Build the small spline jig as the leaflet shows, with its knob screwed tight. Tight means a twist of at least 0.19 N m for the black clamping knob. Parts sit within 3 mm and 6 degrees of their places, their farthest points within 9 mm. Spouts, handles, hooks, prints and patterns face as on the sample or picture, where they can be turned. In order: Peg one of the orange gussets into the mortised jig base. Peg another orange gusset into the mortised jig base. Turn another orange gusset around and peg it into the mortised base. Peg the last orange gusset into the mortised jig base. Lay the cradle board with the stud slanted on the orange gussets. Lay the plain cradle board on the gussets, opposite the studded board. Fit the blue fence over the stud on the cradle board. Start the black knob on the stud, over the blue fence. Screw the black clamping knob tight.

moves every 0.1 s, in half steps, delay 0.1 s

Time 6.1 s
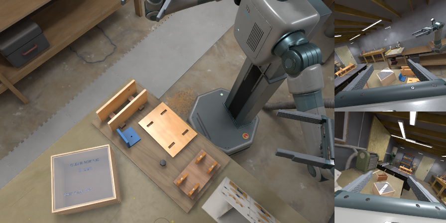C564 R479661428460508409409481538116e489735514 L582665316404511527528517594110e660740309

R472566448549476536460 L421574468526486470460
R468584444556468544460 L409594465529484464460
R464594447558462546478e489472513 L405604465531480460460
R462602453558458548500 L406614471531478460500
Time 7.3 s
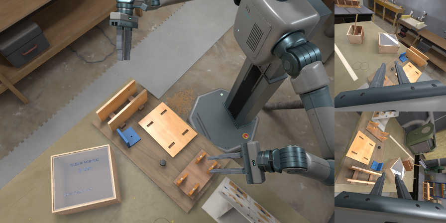C564 R460708411494565424454431444035e485724519 L542717305420560509487468594033e665724303

R461580539520460521500 L473590512502476474500e475400466
R469566538515468517500 L483576511500478478500e464452477
R471558536513472515500 L487570511500480480500e449504486
R467562541513470515500 L487578513500478478500
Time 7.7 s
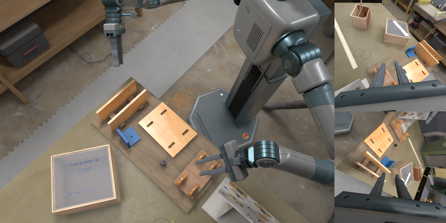C564 R451726417504576435485436424035e485723521 L535737306434575499465469588033e662708297

R456580554513464517500 L483602517496474474500
R447596570513456519500 L480624524492468471500
R442608583514454521500 L478640528486464469500
R442608587511454519500 L482640527482464473500
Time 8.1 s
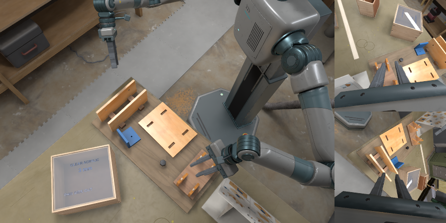C564 R444739425509581443507442419035e486723523 L532754308446583490448477582033e648720297

R446602586509458519500 L488634523478466478500
R456590578505464516500 L493618519477472484500
R469570561505474514500 L495594512481480489500
R479546542503482510500 L496564506486486495500
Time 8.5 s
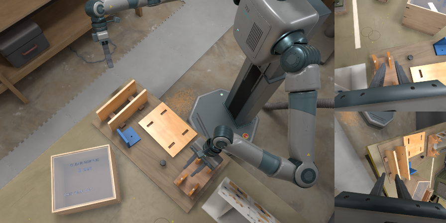C564 R434757439514585450534448421035e487724527 L529778312462588471430494572033e632740304

R490522523 L500534502
hold
hold
hold
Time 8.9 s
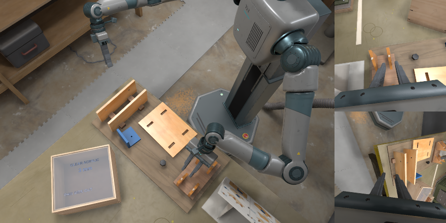C564 R431764444515587452542451424035e487725528 L528786313466587463426500567033e629746308

hold
hold
L500496502
R504496502 L502496502
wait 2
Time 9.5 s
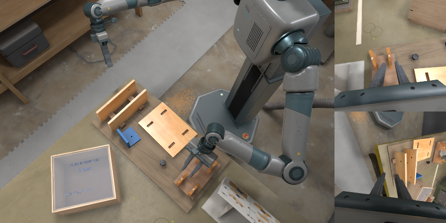C564 R431764444514587452542451424035e487725528 L528786313466587463426500567033e629746308

L502496502
hold
hold
L496514494
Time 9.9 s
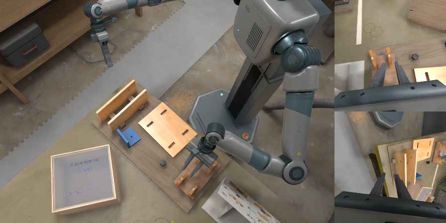C564 R432763444514587452542451424035e487725528 L529786313466587463426500567033e629746308

L491532487
L482554477
L478560474
L478558476
